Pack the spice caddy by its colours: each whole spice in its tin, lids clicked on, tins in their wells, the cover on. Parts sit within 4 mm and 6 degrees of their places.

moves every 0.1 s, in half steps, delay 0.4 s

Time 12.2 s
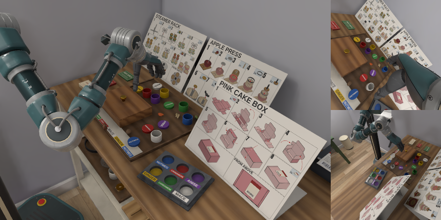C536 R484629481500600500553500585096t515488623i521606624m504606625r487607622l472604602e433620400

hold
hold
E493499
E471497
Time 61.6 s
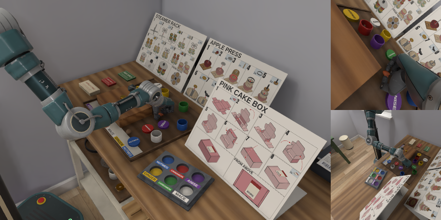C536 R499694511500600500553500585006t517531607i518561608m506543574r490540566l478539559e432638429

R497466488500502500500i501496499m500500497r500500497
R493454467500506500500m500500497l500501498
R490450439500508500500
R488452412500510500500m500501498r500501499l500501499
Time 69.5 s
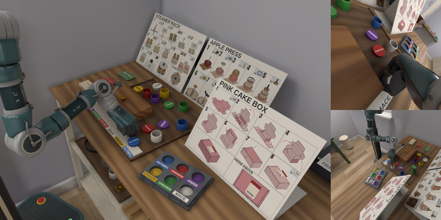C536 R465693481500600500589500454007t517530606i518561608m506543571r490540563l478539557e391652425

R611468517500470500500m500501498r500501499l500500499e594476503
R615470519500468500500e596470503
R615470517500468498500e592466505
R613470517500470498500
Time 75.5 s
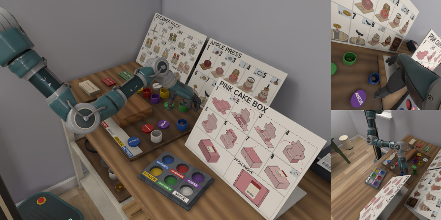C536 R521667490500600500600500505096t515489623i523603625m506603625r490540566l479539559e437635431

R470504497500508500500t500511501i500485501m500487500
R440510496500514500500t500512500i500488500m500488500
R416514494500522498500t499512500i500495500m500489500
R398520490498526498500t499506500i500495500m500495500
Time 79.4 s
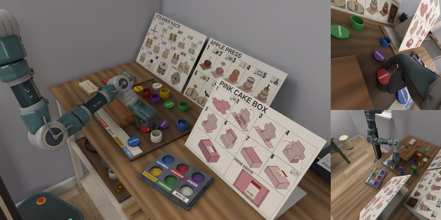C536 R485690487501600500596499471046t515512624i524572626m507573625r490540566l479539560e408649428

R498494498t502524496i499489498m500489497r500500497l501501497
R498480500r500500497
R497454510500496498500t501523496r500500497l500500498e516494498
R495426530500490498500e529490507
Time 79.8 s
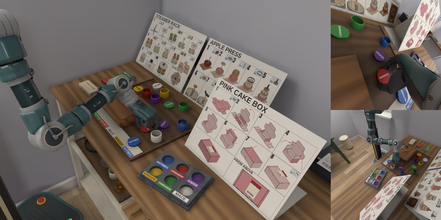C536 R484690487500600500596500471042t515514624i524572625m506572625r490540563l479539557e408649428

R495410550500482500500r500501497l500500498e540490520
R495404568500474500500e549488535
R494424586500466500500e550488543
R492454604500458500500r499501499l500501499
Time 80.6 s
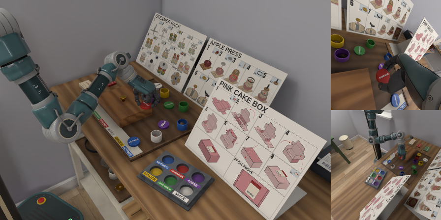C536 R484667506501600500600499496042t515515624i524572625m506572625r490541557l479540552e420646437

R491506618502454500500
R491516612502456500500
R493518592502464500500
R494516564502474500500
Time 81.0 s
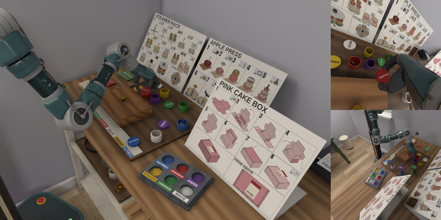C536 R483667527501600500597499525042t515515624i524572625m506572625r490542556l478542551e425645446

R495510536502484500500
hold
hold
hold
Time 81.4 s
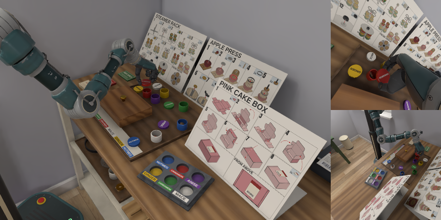C536 R481669548501600499586500550042t515515624i524572625m506572625r490542556l478542551e429642459

R498512500t503533492i498484496m499485495r500501500
R500526500t503535490i498483495m499483494
R500544500t503536490i497481495m500482494
R500550498m500482494
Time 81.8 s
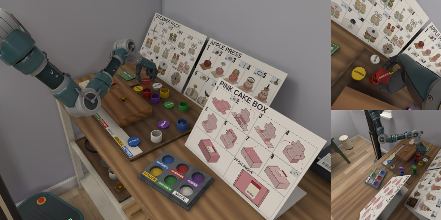C536 R481670551501600500584499555042t515515624i524572625m506572625r490542556l478542551e430641461

R498546498
R498532498
R498520500
R498516500
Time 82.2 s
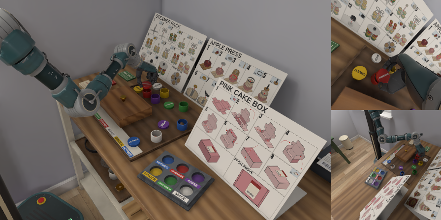C536 R482678551500600500584500555041t515515624i523571625m506572625r490543556l478542551e428642461

R498514500
R498518500
hold
hold
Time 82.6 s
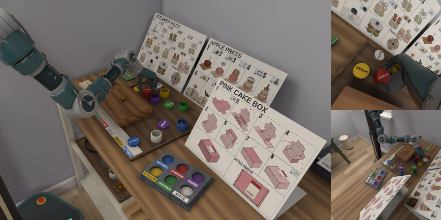C536 R482683551501600500584499555041t515515625i523571625m506571625r490543556l478542551e427643461

R496514498
hold
hold
R496504498t501520497i499491498m500492498
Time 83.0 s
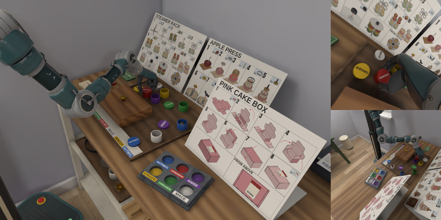C536 R482684551501600501584499554041t515514624i523570625m506571625r490543556l478542551e427643461

R496496498t500499500i500499500m500499500e507498495
R496494498i500501500m500501500e507496495
R496494498t500499500i500501500m500501500e504498496
R494492497t500499500i500502500m500502500
R496490500t500498500i500502500m500503500
R496480502t500494500i500510500m500510500r500498503l501498502
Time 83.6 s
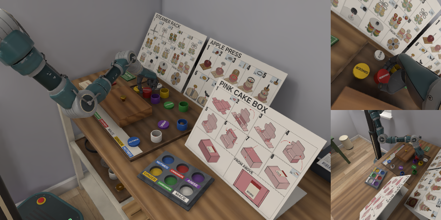C536 R482683551501600501584499554043t515513625i523571626m506571625r490543556l478542551e427642461

R494470503500494500500t500495500i500512500m500511500r500497504l500499503
R483468514500478500500t500499500r500498507l501498505
R471472527500460500500l500499504
R460480536500450500500r500500504
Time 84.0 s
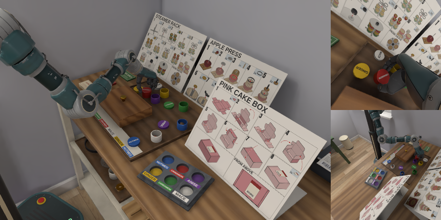C536 R482682551500600500584499554048t515511625i523573626m506574625r490543556l478542551e428642460

R460484538500446500500l500500502
R460488536500446500500r500500502
R465490533502452500500l500500502
R472492523502464500500
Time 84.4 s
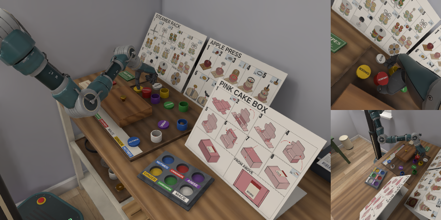C536 R479677554501600500575499566062t515507625i523585626m506584625r490540563l479540556e430641460

R481494514500476500500
Rl501500501
R496498502
hold
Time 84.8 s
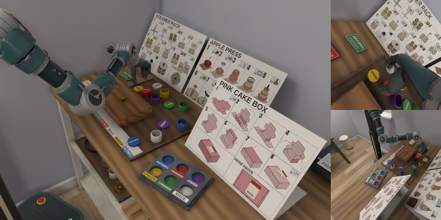C536 R471675561501600500547499588062t515508625i523585626m506585625r490540565l478540558e434638461

hold
R498514500
R498534498
R498558496
R498568496
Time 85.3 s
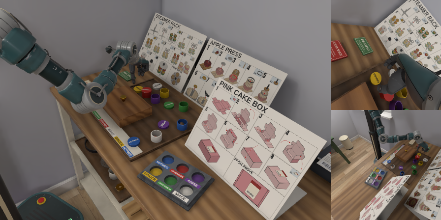C536 R469674563501600500538499593062t515508625i523585626m506585625r490540566l479539560e435637462

R498562496
R498542498
R498520500
hold
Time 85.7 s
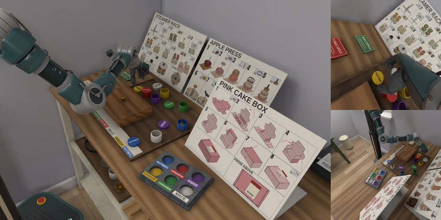C536 R470682563501600500538499593062t515508625i523585626m506585625r490540566l479539560e433638462

R496502498500500500500t501501500
Ri501500500
hold
Rt501505500i500496500m500495500
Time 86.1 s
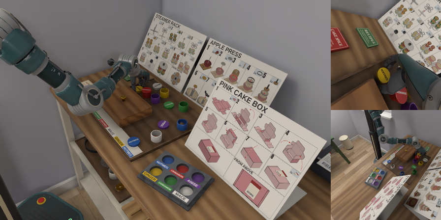C536 R470689563501600501538499593062t515508625i523585626m506584625r490540566l479539560e432639462

hold
Ri500496500m500495500
Rt500505500i500495500m500495500
Rm500495500
Ri500495500m500495500
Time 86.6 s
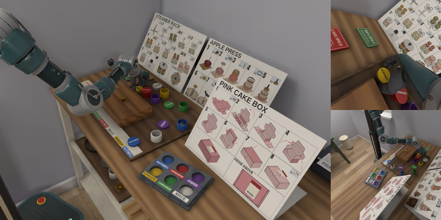C536 R470689563501600501538499593057t515510624i524583626m506581625r490540566l479539560e432639462

Rt500505500i500495500m500495500
Ri500495500m500495500
Rt501500500i500494500m500499500
R498502498i500494500m500501500
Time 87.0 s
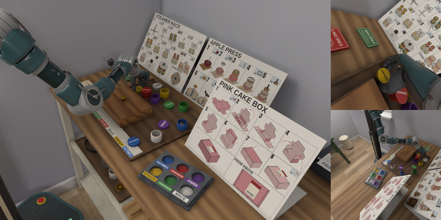C536 R470689563500600501538499593051t515512624i524580626m506576625r490540566l479539560e432639462

Ri500494500
Ri500493500
Rt500501500i500493500
Rt500507499i499496499m500497499
Rt501516498i499493498m500493498r500500498l500500498
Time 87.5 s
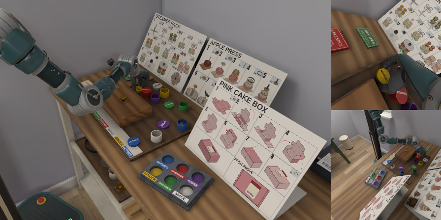C536 R470689563501600501538499593047t515512625i524574626m506574626r490540566l479539560e432639462

Rt501523496i498489497m500490497r500500497
R498494498t502523496i498487497m500490497r500500497l501500497
R498482498t502523496i498486497m500489497r500500497
R506456497500498500500r500500497l501500498
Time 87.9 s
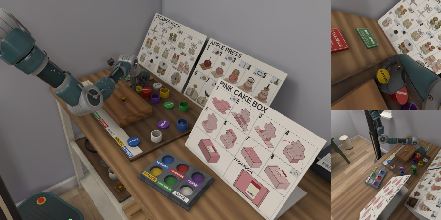C536 R470689563501600501538499593044t515514624i524572626m506573625r490540565l479540559e432639462

R519428492500496500500r500500497l500500498
R536406485500494500500r500500497l500500498
R546400478500492500500
R565416472500490500500r500501497l500501498
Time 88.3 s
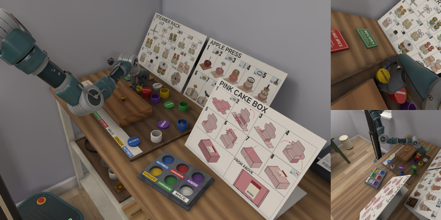C536 R470686563500600501537499593042t515515624i524572626m506572625r490540562l479540556e433639462

R584452464500486500500
R598488459500486500500
R596512459500486500500r499501499l500501498
R578518467500488500500
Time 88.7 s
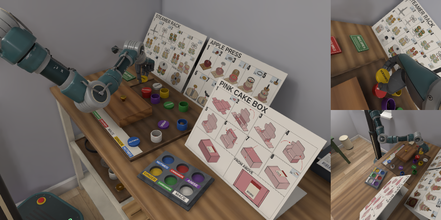C536 R478670560501600501533499594042t515515624i524571626m506572625r490540559l479540554e439634460

R552514477500492500500
R527508489500496500500r500502499
hold
hold
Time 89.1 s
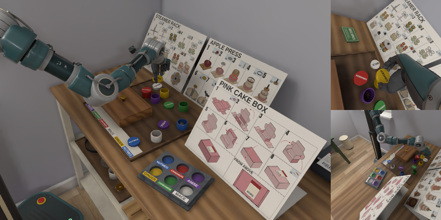C536 R497668552500600501524499597042t515515624i524571626m506572625r490541557l478541552e447627459

R496498498
hold
hold
hold
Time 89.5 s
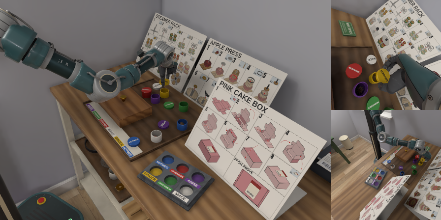C536 R502670550500600501521499598042t515515624i524571626m506572625r490543556l478542551e449624461

R498512502t504533492i498482495m499486495
R498528504t504535491i498481495m499484495
R495546508t504536490
R495552508i497481494
R496548504
R498534500
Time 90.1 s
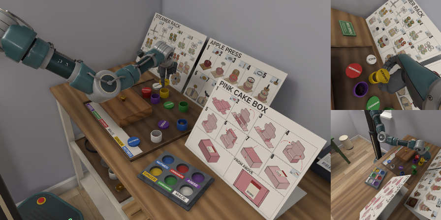C536 R503672550500600501521499598041t515515624i524571626m506572625r490543556l478542551e448624461

R498522498
R496516500
R496514500
R496518500
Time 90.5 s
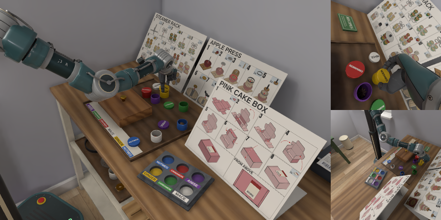C536 R502681552500600501521499598041t515515624i524571626m505571625r490543556l478542551e447626464

R496518498
R496516498
hold
hold
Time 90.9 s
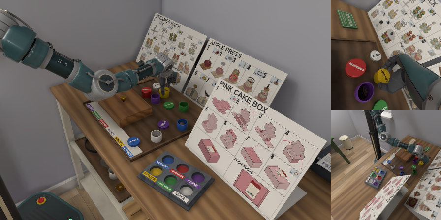C536 R503683552500600501521499598041t515515624i524571625m505571625r490543556l478542551e446626466

R496504498t501519497i499491498m501493498
R496496498t500501500i500500501m500499500
R496494498t500499500i500501500m500501500
R496492498t500499500i500501500m500501500
R494492497t500499500i500502500m500502500
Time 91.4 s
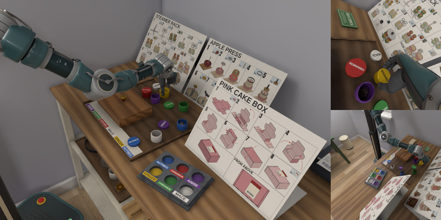C536 R503684552500600501521499598041t516514624i524570625m505570625r490543556l478542551e446626466

R494488497t500498500i500502500m500502500
R496480500t500495500i500510500m500510500r500498504l500500502
R495472506500502500500i500511500m501511500r500499503l500499503
R483466530500512500500t500498500m501509500r500498507l501498506
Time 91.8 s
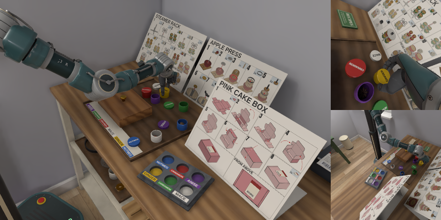C536 R503683552500600501521499598046t516511625i524573626m505573625r490543556l478542551e446626465

R468466557500522500500t500501500r500499505
R458472578500528498500r500500504l500500503
R458480580500530498500r500500502l500500502
R466486563500526500500r500500502l500500502
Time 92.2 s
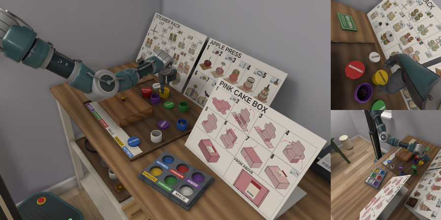C536 R502680552500600501522499597060t515507625i524583626m506582625r490542559l478541553e447626464

R478492538500516500500
R490496515500508498500r500499501
R496498504
hold
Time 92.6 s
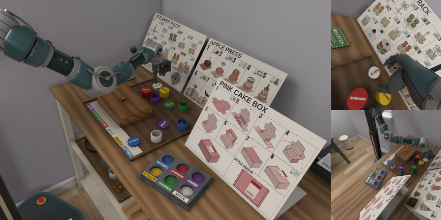C536 R495675567500600501541499591061t515509625i524584626m506585625r490541564l478540558e444626472

hold
R496514500
R496534498
R496556498
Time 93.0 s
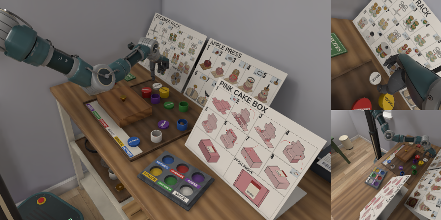C536 R494674571501600501546499589061t515509625i524584626m506585625r490540566l478540559e442626476

R496566498
R496558498500500500500
R496540498
R498518498
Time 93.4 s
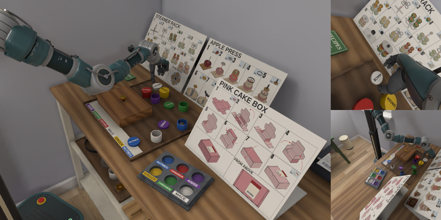C536 R493679571501600501546499589061t515509625i524584626m506585625r490540566l478540559e441627477

hold
Ri499501500
Rt499500500
hold
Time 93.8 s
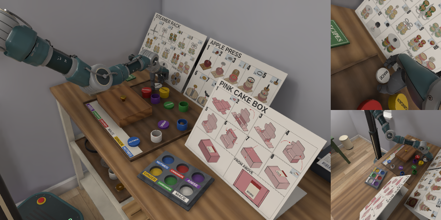C536 R493689570500600501545499589061t515508625i524584626m506585625r490540566l478540559e439628479

Rt499505500i500496500m500495500
hold
Ri500496500m500495500
Rt500504500i500495500m500495500
Rt500504500i500495500m500495500
Rt500504500i500495500m500495500
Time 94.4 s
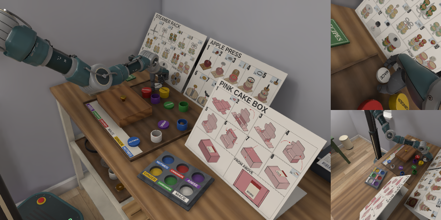C536 R493689570500600501546499589058t515510625i523583626m506582625r490540566l478540559e439628479

Rt500504500i500495500m500495500
Rt500504500i500494500m500495500
Rt500500499i500494500m500501500
Ri500494500m500501500
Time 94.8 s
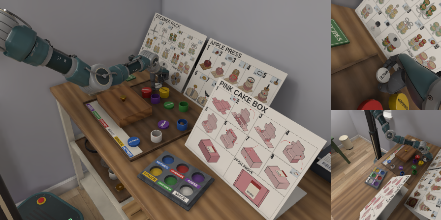C536 R493689570500600501546499589049t515513625i524578626m506576625r490540566l478540559e439628479

Rt500506499i500497499m500497499
Rt501516498i499494498m500492498r500501498l500500498
Rt502524497i499490498m500489497r500500497
Rt502523496i499489498r500500497l501500497
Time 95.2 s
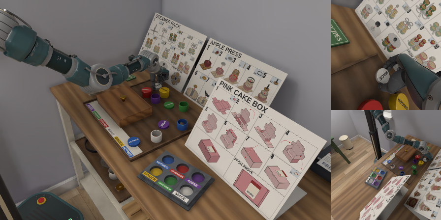C536 R493689570501600501546499589046t515513624i524574626m506574625r490540566l478540559e439628479

R496490498i499488498m500489497r500500497
R496474498r500500497l501501498
R497446486r500500497l500501498
R497418466500502500500r500500497l500500498
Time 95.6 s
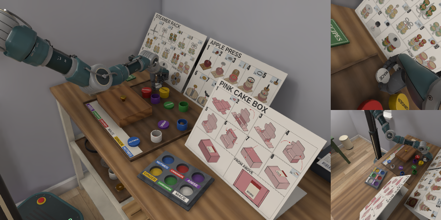C536 R493689570501600501546499589042t515516624i524573625m506572625r490540564l478540558e439628479

R498406438500506500500l500500498
R498408413500508500500r500501498l500501498
R496430393500508500500
R498458379500508502500
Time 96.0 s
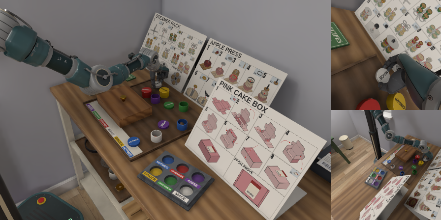C536 R493683569501600501546499589042t515516624i524573626m506572625r490540560l479541554e441629473

R496484371500508502500r499501499l500501499
R499494367500510502500
R497498367498510500500
R497498367498510500500r500501499
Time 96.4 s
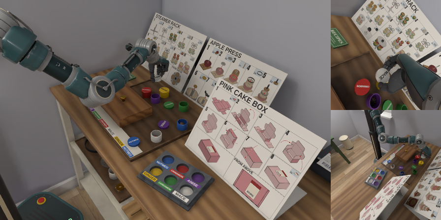C536 R493667551501600501550498586042t515516624i524573626m506572625r490541558l478541552e444631452

R497498367500510500500
R499498367500510502500
R499500367500510502500
R499500369498510502500
